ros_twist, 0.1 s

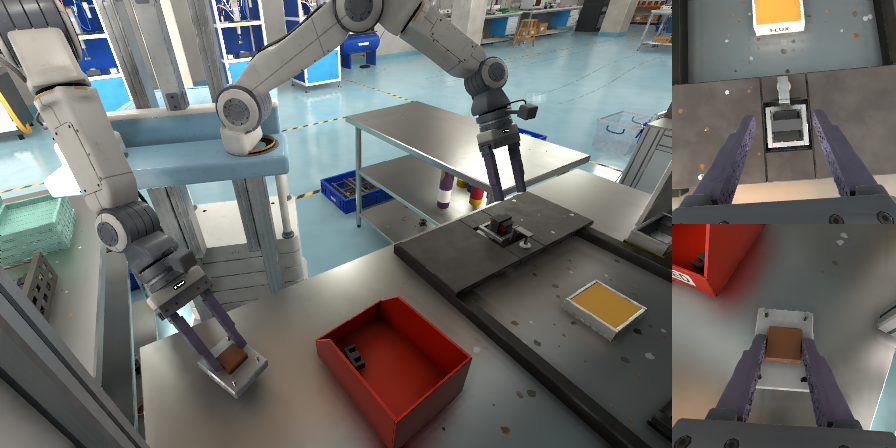R 768 146 67, 46 48 -74, 72 -70 0, 38. L 532 739 152, 46 17 -87, 35 -94 0, 60. Camera 1108 290 521, -82 9 -57, 15 99 -5

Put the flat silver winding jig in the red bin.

right_twist: {linear: {x: 0.008, y: 0.145, z: 0.134}, angular: {x: -0.01, y: 0.06, z: -0.26}}
right_gripper: {position: 0.028}
left_twist: {linear: {x: 0.000, y: 0.000, z: 0.000}, angular: {x: 0.00, y: 0.00, z: 0.00}}
left_gripper: {position: 0.060}
